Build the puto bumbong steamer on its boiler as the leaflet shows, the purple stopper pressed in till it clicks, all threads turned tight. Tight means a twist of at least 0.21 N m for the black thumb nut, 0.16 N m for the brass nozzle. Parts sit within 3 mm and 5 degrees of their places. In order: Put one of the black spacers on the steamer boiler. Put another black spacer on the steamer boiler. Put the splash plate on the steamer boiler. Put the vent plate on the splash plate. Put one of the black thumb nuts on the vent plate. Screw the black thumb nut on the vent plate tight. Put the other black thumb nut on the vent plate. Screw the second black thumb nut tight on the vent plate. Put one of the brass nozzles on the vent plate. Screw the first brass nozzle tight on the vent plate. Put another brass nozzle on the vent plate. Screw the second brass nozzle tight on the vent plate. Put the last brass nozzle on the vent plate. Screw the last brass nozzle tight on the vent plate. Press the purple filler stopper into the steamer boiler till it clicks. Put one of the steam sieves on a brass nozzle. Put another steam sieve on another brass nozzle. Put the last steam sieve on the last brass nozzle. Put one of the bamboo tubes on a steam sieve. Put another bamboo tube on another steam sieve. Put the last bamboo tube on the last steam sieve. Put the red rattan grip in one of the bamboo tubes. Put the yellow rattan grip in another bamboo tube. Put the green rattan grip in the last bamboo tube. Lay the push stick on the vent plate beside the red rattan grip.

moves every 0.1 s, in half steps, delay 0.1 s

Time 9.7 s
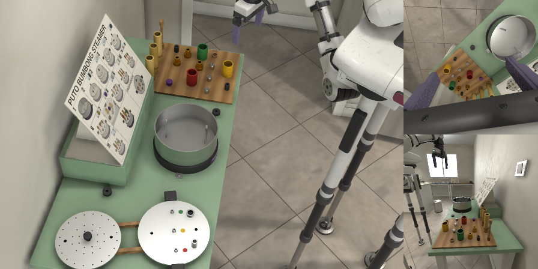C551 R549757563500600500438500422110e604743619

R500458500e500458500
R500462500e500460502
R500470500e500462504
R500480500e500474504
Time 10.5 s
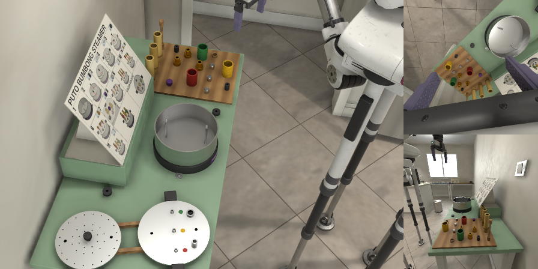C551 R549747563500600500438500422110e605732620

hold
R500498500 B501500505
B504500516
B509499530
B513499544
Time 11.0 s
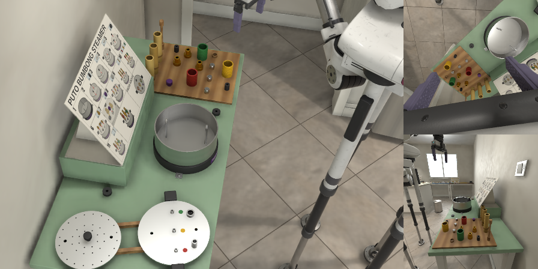C551 R547747560500600500440499420110e599732618

B516499555
B518499564
B519499569
B519499571
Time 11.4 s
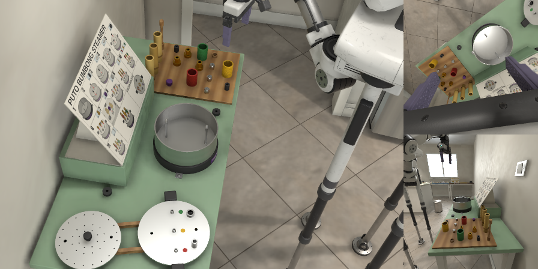C551 R536747541500600500455500411110e575732606

B519500570
B518500565
B516499558
B513499548
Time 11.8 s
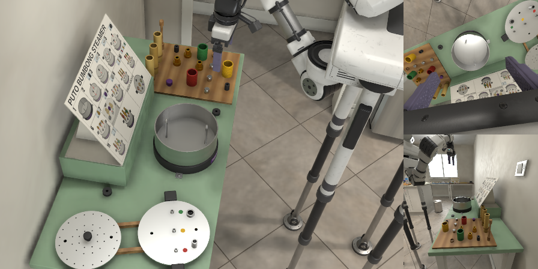C551 R527747516500600500474500404110e553732589

B510499535
B506500521
hold
hold
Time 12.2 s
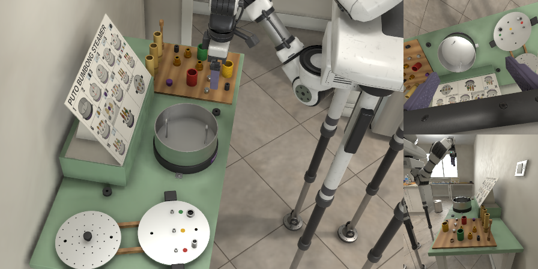C551 R524747504500600500483500401110e546732581

hold
hold
hold
E496501
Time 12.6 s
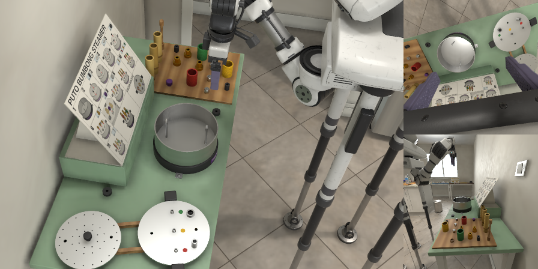C551 R524747505500600500483500402110e546732581

E478505
E447511
E413518
E385524
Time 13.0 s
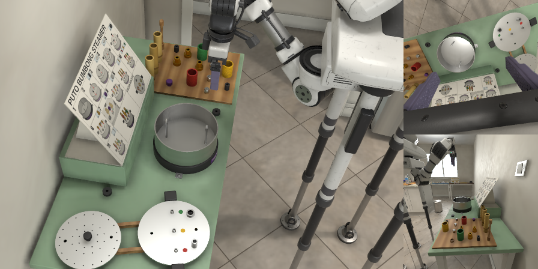C551 R524747505500600500483500402110e546732581

E371528
E373527
E392523
E425516
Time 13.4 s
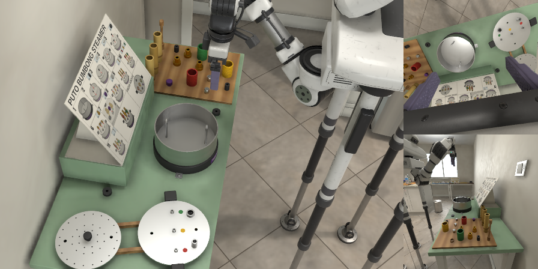C551 R524747505500600500483500402110e546732581

hold
hold
hold
hold
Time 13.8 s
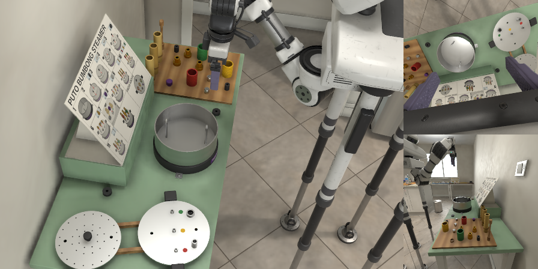C551 R524747505500600500483500402110e546732581

hold
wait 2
R503516516500500500460
R507536537500500500460
R510554557500502500460
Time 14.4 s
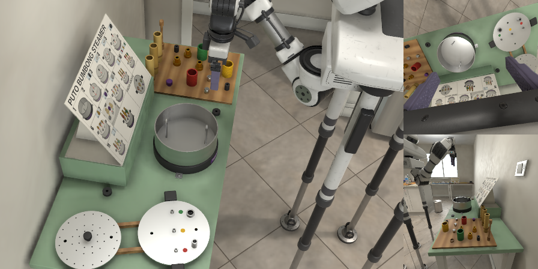C551 R525749507500600500483500402110e547735585

R513564567
R513570574e535556572
R513572574500500500460e561540575
R514572575500502500460e581524572
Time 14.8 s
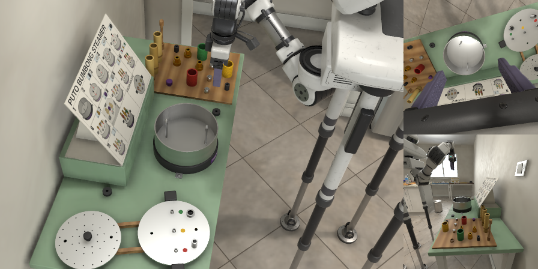C551 R527763522500600499482499402073e555746601

R514570575502502499472e585524565
R514572575e586530558
R513572574e590530552
R514572575499502498500e599520543
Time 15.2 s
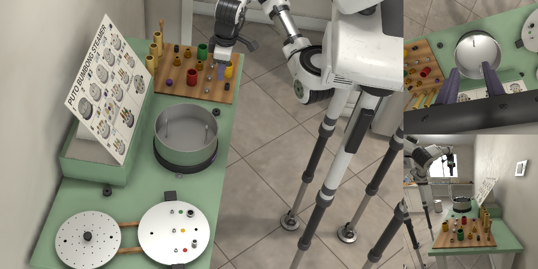C551 R531779538500600500481500402038e574753614

R514570575e596526538
R513570574e594524530
R513572574e585534523
R513572574e587530518
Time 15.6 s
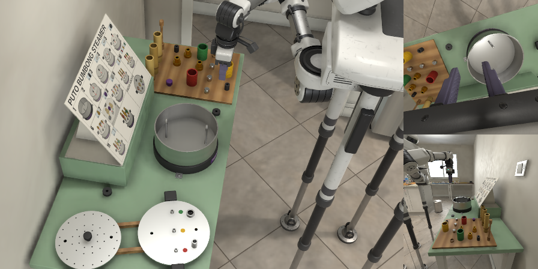C551 R533795554500600499480499402038e595759621

R513572574501502502500e585526510
R514570575e580534508
R514570575500502500500
R513572574
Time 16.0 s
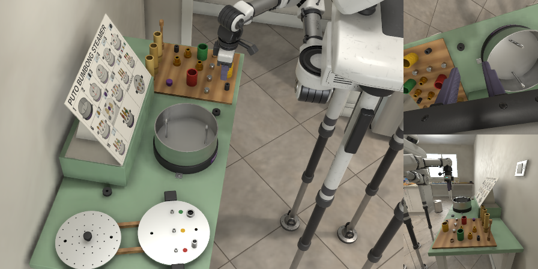C551 R537811570500600500479500402038e612767623

R513572574
R513572574503502501500
R513572574
R512570574
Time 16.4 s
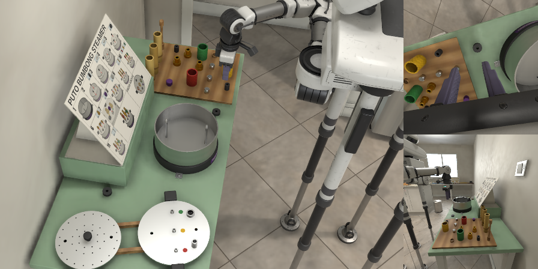C551 R540827587500600500478500402038e624779622

R512570574500502500500
R512572574
R513572572
R509568556
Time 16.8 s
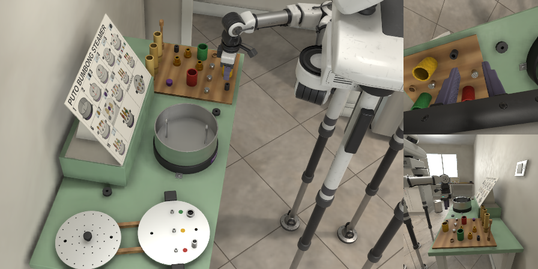C551 R542842603500600499477499403038e632788620

R507564537
R502550519
R501534506
R500516500
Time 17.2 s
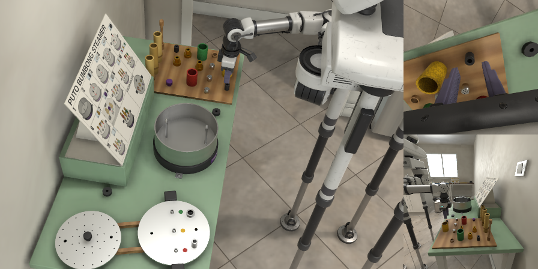C551 R544855610500600500477500403038e634793619

hold
hold
hold
hold
R501520502500502500500
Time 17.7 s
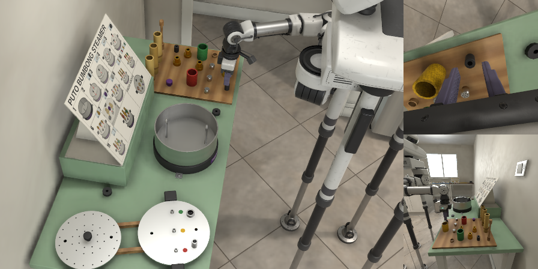C551 R544856610500600500477500403038e634793619

R501540502
R500542500
R499530498
R500516500
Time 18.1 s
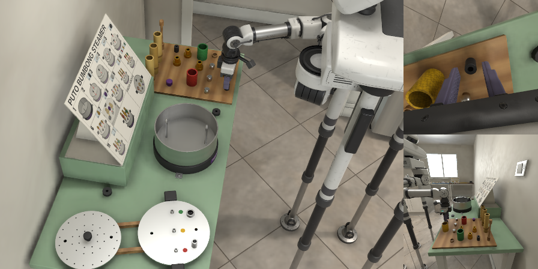C551 R544863610500600500476500403038e634796619

hold
hold
R500500500500500500462
hold
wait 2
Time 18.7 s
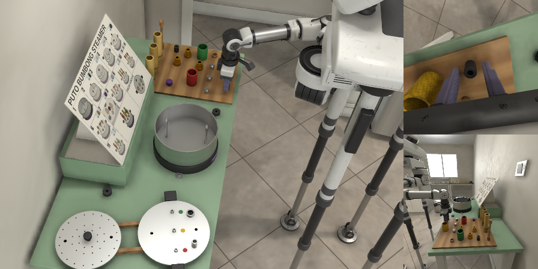C551 R544865610500600500476500403038e634797619

hold
hold
hold
hold
R498478496
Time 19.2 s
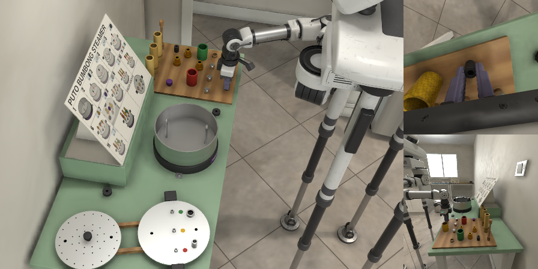C551 R544864610500600500476500403018e634797619

R492454488e491486504
R475446468
R459452447
R445454433
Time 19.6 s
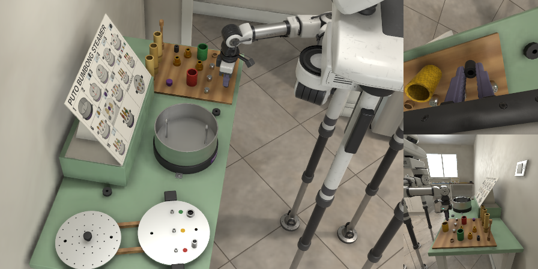C551 R540856605500600500476500403018e628793621

R443454428
R442454426
R442454426
R440454427e405484506
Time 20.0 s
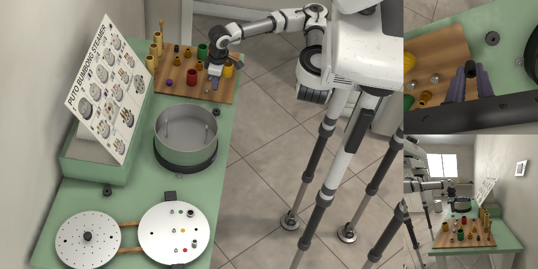C551 R528845589500600500476500403018e609788625

R440454427500500500500e400484500
R441456424
R441458424
R439460425
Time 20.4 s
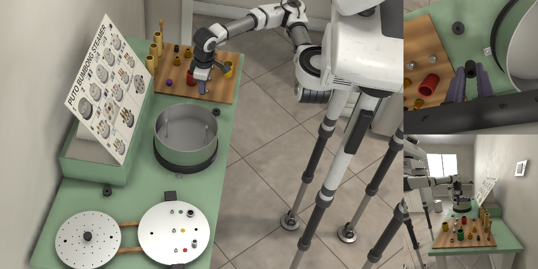C551 R515836573500600500476501403018e587783623

R439460425
R438462423
R438464423
R438466423
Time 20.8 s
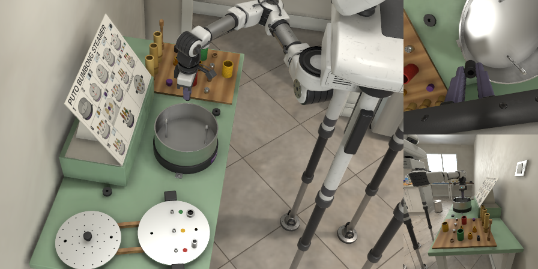C551 R501827557500600500476500403018e565777616

R440468427
R449476436
R460486450
R476504469
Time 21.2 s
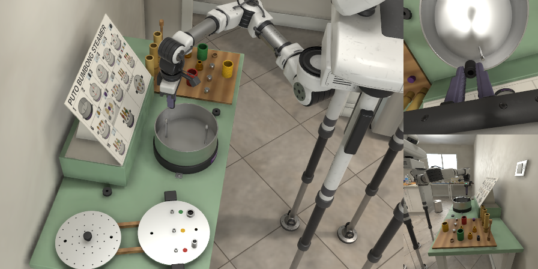C551 R489821542500600500476500403018e550773607

R489518486
R496516495
hold
hold
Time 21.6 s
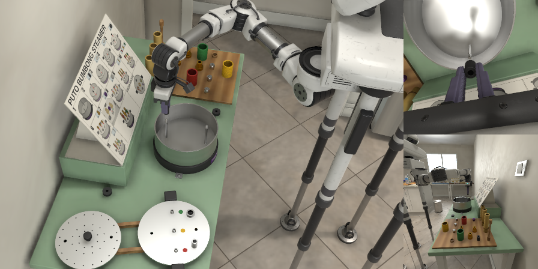C551 R487823539500600500476500403018e548774605

hold
hold
R501518502
R502534504
R499536503
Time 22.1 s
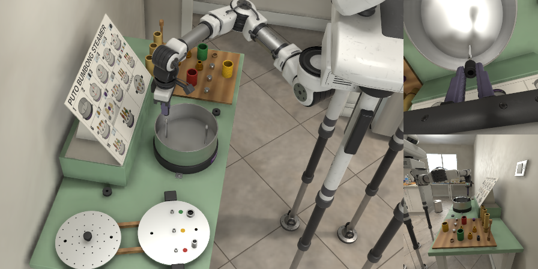C551 R487827539500600500476500403018e548776606

R498530501
R500522500
R501518502
R500516500
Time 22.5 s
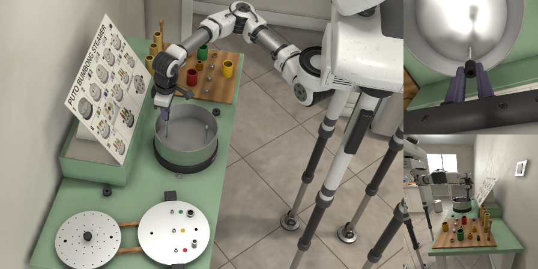C551 R487832539500600500476500403018e548779606

R500514500
hold
R500502500
hold
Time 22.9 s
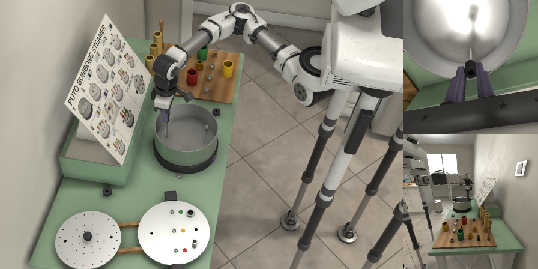C551 R487834539500600500476500403018e548780606

hold
R500522500
R500544500
R500558500
R500562500
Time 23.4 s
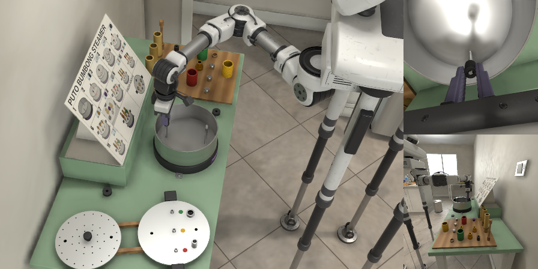C551 R487842540500600500476500403018e548783606

R502564499
R500560500e498538496
R500548500
R500532500500500500520
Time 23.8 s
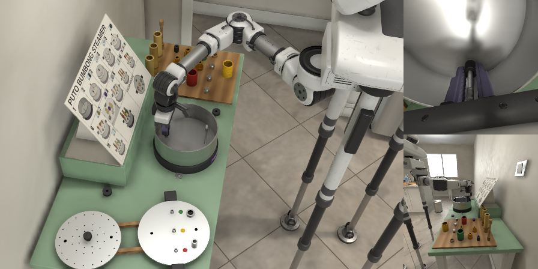C551 R487854539500600500476500403018e548791606

R500516500
hold
hold
hold
